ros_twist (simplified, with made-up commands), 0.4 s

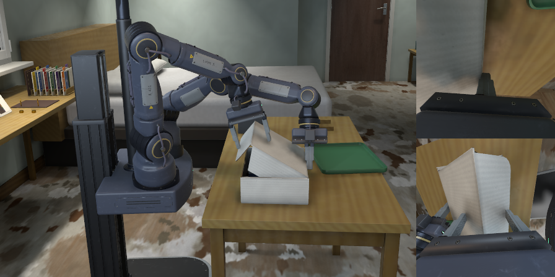R 387 -192 162, 26 -4 -97, -96 14 -26, 91. L 566 -211 76, -6 -40 -91, 99 -14 0, 0. Base. Camera 256 -1703 643, -1 96 -30, 100 0 -4

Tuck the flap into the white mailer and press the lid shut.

right_twist: {linear: {x: 0.051, y: -0.007, z: -0.042}, angular: {x: 0.03, y: 0.12, z: -0.01}}
right_gripper: {position: 0.090}
left_twist: {linear: {x: 0.000, y: 0.000, z: 0.000}, angular: {x: 0.00, y: 0.00, z: 0.00}}
left_gripper: {position: 0.000}
cmd_vel: {linear: {x: 0.000, y: 0.000}, angular: {z: 0.000}}
